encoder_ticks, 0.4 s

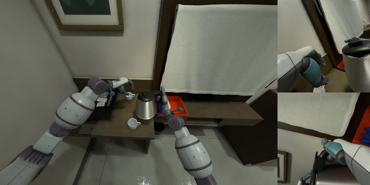R joints 21 19 -14 114 61 -14 70, 689 -68 1015, 38 88 30, 92 -33 -19, 0, tips 71 123 96, 31 51 83, 7 60 78. L joints 48 36 -26 113 53 -55 7, 728 94 1003, 25 -38 -89, -77 49 -42, 36, tips 22 -30 153, 30 -86 154, 6 -86 154. Torso joints 496. Base. Head 2 42. Camera 190 4 1470, 74 3 -67, 4 -100 0
2286,2263,1890,3340,2740,1888,2847,0,71,123,96,31,51,83,7,60,78,2598,2459,1756,3339,2647,1424,2133,36,22,-30,153,30,-86,154,6,-86,154,496,0,0,2048,2071,2525

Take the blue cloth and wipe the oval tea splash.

2215,2401,1934,3387,3095,1920,2626,0,71,123,96,32,52,78,7,61,75,2691,2380,1641,3204,2752,1421,1926,36,22,-30,153,30,-86,154,6,-86,154,497,0,0,2048,2072,2525
